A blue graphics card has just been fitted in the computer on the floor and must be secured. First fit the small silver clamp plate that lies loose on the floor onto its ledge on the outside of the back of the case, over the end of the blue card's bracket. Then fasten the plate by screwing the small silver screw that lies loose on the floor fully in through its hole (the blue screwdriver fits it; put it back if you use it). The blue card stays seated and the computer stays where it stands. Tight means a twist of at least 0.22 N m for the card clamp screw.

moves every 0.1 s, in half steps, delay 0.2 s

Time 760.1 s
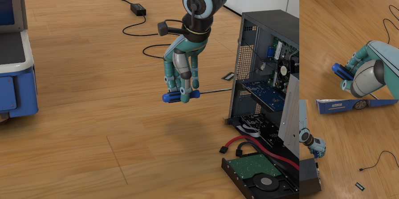C529 R523621478512597480463523590019t518538648i526575649m504574649r486571644l467571630e478464468

R505500489548502513500
R505500489548500513500
R506500490547500512500
R505500491534500509500
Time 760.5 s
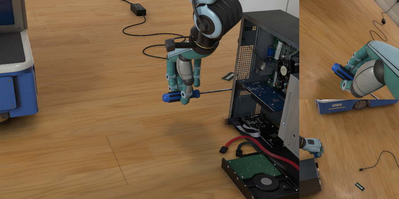C529 R523621478504600504462497593019t519538648i526575649m504574649r486571644l467571630e474476459

hold
hold
hold
hold
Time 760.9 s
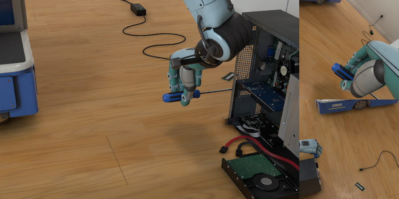C529 R524621478499598519462483591019t519538648i526575649m504574649r486572644l467571630e470488455

hold
R493498500
R485498498
R485498498
hold
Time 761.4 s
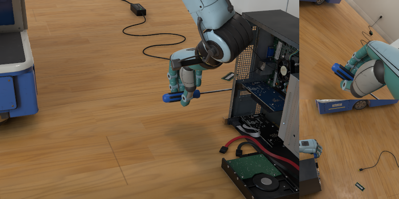C529 R523621478500598519462482591019t518538648i526575649m504574649r486571644l467571630e470487455

hold
hold
hold
hold
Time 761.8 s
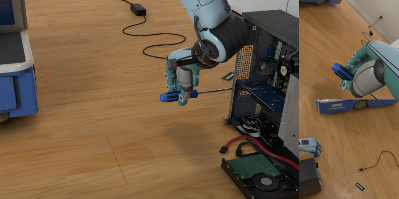C529 R522621478500598519463482591019t518538648i526575649m504574649r486571644l467571630e470486454

R502500504486500496500
R503498507472500492500
R504496509473500490500
hold
hold
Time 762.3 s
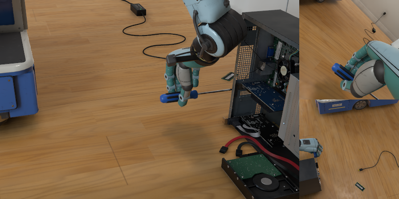C529 R522621478503600510462492592019t518538648i526575649m504574649r486571644l467571630e473479457

hold
R500498500
hold
hold
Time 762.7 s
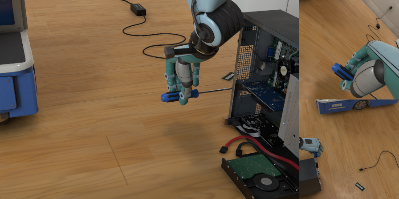C529 R522621478504600506462496593019t518538648i526575649m504574649r486571644l467571630e474476458

R503502499
R504504500
hold
R503502502
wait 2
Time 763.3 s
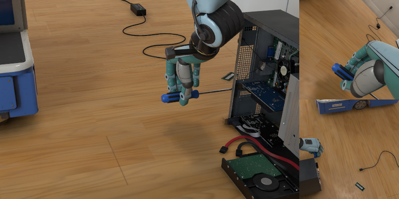C529 R523622478504600506462496592019t518538648i526575649m504574649r486571644l467571630e473477458

hold
hold
hold
R501500498
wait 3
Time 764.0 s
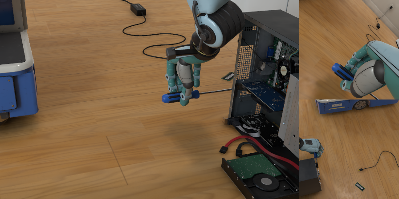C529 R523622478504600506462496592019t518538648i526575649m504574649r486571644l467571630e473478458

R502498501
hold
R503498502
hold
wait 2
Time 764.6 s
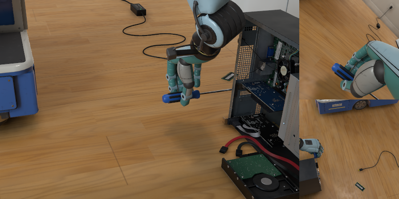C529 R523622478504600506462496592019t519538648i526575649m504574649r486571644l467571630e473478458

hold
R503498499
R503496499
Rt500514496r499499500
hold
hold
R502496501
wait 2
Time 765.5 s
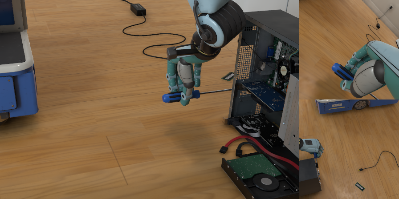C529 R523622478504600506462496592019t519538648i526575649m504574649r485572645l467571630e473478458

hold
R503496499
R503494499
hold
hold
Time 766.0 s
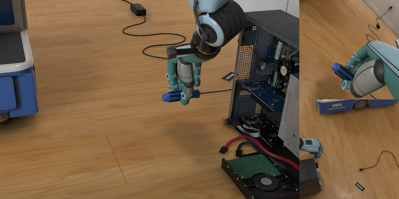C529 R523621478504600506462496592019t519538648i526575649m504574649r485572645l467571630e474477458

hold
Rr501498499
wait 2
R502502501
R502504501
hold
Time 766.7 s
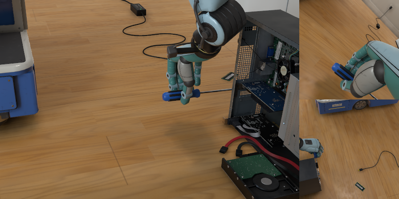C529 R523621478504600506462496592019t519538648i526575649m504574649r485571644l467571630e474477458

hold
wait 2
R503502499
R503504499
hold
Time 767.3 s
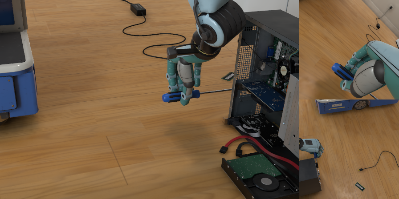C529 R523621478504600506462496592019t519538648i526575649m504574649r485571644l467571630e473478458

hold
R502500501
R502500501
hold
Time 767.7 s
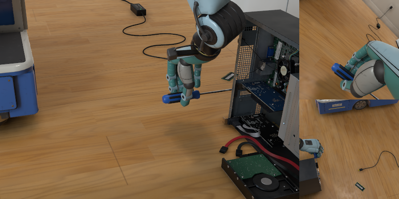C529 R523622478504600506462496592019t519538648i526575649m504574649r485571644l467571630e473479458

hold
R503500499
R503502499
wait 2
R502500501
hold
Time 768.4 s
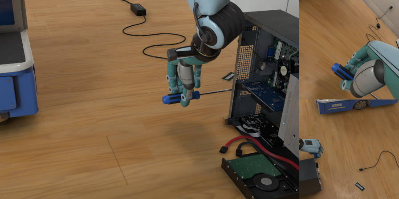C529 R524623478504600507462496592019t519538648i526575649m504574649r485571644l467571630e473479458

Rt498514496r500499500
hold
hold
hold
R502502501
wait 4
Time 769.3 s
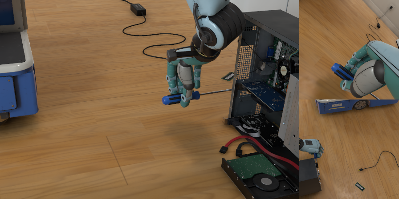C529 R523623478504600506462496592019t519538648i526575649m504574649r485571645l467571630e473480459

R501500498
R501502498
hold
hold
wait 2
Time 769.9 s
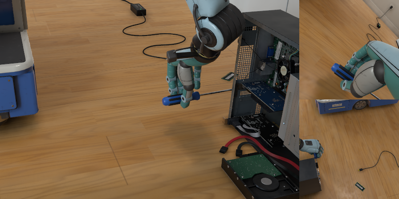C529 R523623478504600507462496592018t519538648i526575649m504574649r485571645l467571630e473480458

R502500501
R502502501
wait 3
R500500500
R500502500
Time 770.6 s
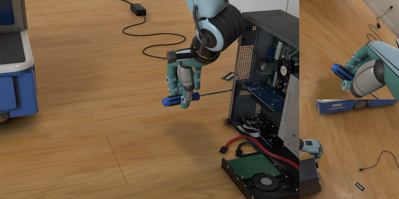C529 R523624478504600507462496592018t518538648i526575649m504574649r485571645l467571630e473481459

hold
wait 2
R500496500499500502500
R500490500
R502486501
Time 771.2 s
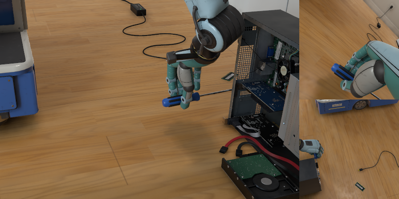C529 R523624478504600506462496592018t518538648i526575649m504574649r485571645l467571630e472481459

R500486500
R500490500
hold
R502496501
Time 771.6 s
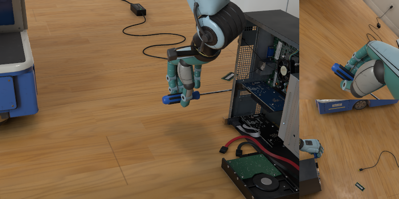C529 R523622478504600506462496593018t518538648i526575649m504574649r485572645l467571630e473479459

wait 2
R500496500
R500492500
R501490498
R503490499
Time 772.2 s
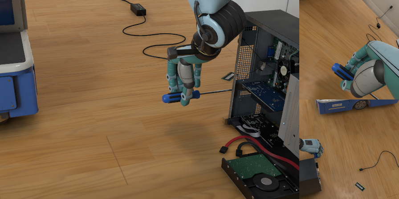C529 R523622478503600506462496593019t518538648i526575649m504574649r485572645l467571630e473478459

R502492501
hold
hold
hold
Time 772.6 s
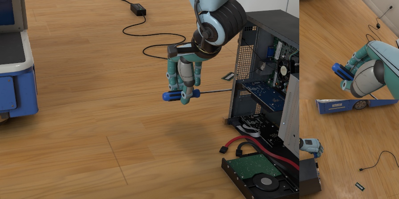C529 R523620478503600506462496593019t518538648i526575649m504574649r485571645l467571630e474476458

hold
R501496498
hold
hold
R502498501
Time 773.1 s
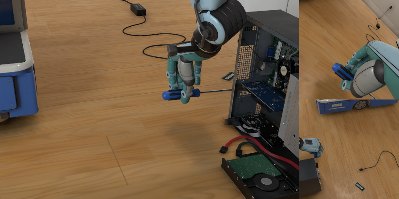C529 R523620478503600506462496593019t518538648i526575649m504574649r485571645l467571630e474476458

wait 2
R502502501
R502506501
R502510501
R502510501
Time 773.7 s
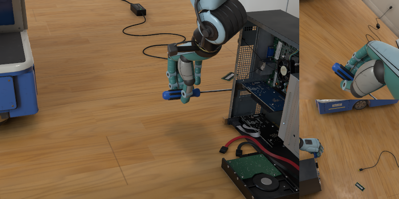C529 R523620478503600506462496593019t518538648i526575649m504574649r485571645l467571630e474476458

hold
R503504499
hold
hold
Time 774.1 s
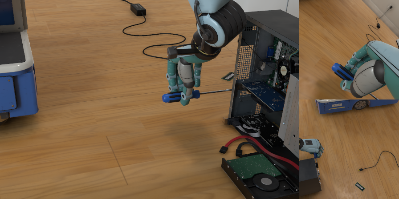C529 R523622478503600506462496593019t518538648i526575649m504574649r485571645l467571630e473478459

hold
R493498500
R487498499
R485498498
hold
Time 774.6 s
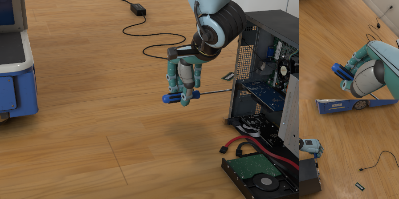C529 R523622478504600506462496592019t518538648i526575649m504574649r485571645l467571630e473478458

hold
hold
R497500501t500514496m500496499
hold
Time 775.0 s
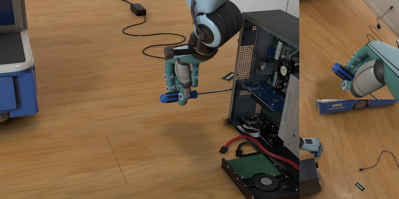C529 R522622478504600506462496592019t518538648i526575649m504574649r485571645l467571630e474477458

R500500500502500501500
R506500499514500504500
R509502496526500507500
R508502495526500507500i499493498
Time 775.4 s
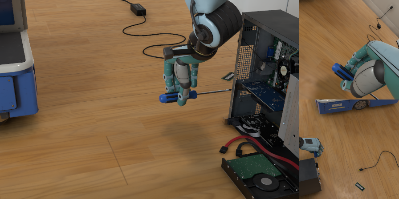C529 R521622478503600506462495592019t518538648i526575649m504574650r485572645l467571630e473478458

Rt500513496
hold
hold
hold
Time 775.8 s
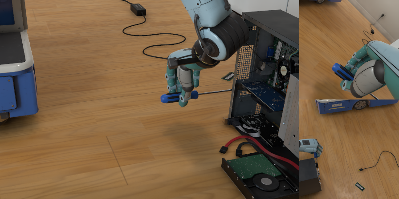C529 R522622478500598518462483591019t518538648i525575649m504574650r485572645l467571630e470487455

hold
R503498499
R506498499
hold
hold
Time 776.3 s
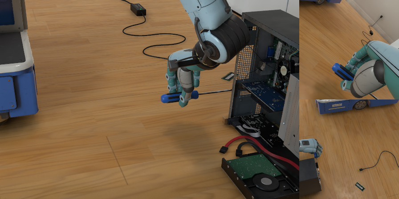C529 R523622478500598519463483591019t518538648i525575649m504574650r485572645l467571630e470488455

hold
hold
R503498502
R506498501
hold
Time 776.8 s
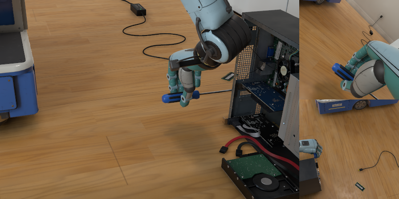C529 R523622478500598519463483591019t518538648i525575649m504574650r485572645l467571630e469488455

hold
hold
R502498504486500496500
R500498507472500492500
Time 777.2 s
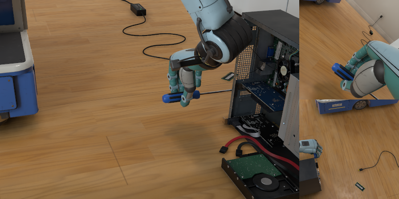C529 R523622478500598519463483591019t519538648i525575649m504574650r485572645l467571630e469489455

R501496510461500488500
R499494509455500486500
R499494509453500485500
R499494509453500485500
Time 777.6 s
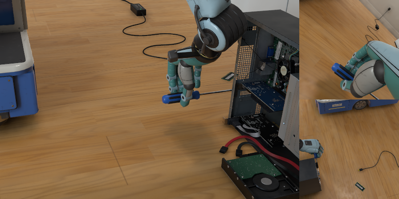C529 R523622478505600503462499593019t519538648i525575649m504574650r485571645l467571630e474477460

R499496509453500485500
R499496509455500486500
R499496509465498488500
R499496506
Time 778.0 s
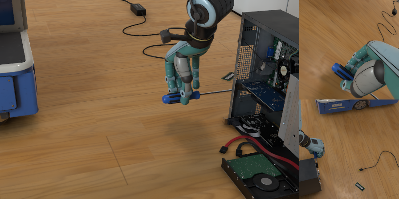C529 R524622478512597478463525590019t518538648i525575649m504574650r485572645l467571630e477465469

hold
hold
hold
hold
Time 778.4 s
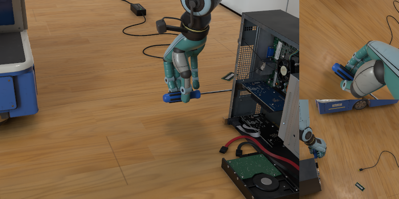C529 R524621479515594470464534587019t518538648i525575649m504574650r485572645l467571630e478462473

R502500501
R503500499t499514496m501495498
hold
hold
hold
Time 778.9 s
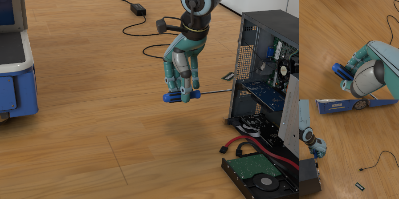C529 R524622479515594470464534587019t518538648i525575649m505574650r485572645l467571630e478462473

R502498501
hold
R504498500
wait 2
R504498498514500504500
R503498495530500509500
R505498491544502513500
R506498490545502514500
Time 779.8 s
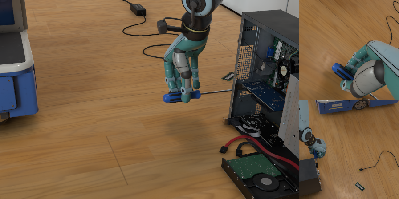C529 R524622479514595472463531588019t519538648i525575649m505574650r485572645l467571630e477462472

R505498491536500510500
hold
R504498498511500502500
hold
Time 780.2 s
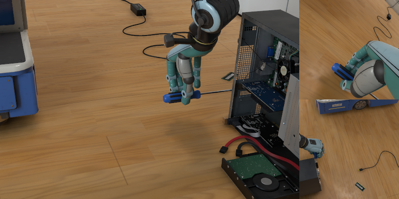C529 R524622478507600494462508592019t519538648i525575649m505574650r485572645l467571630e475472463

hold
hold
R504498498516500505500
R506498494530500509500
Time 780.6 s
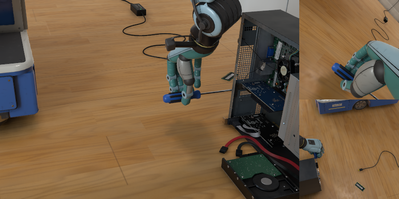C529 R524622478507600496462507592019t519538648i525575649m505574650r485572645l467571630e475473462

R505500491542500512500
R506500490545500514500
R505500491536500510500
R503500495
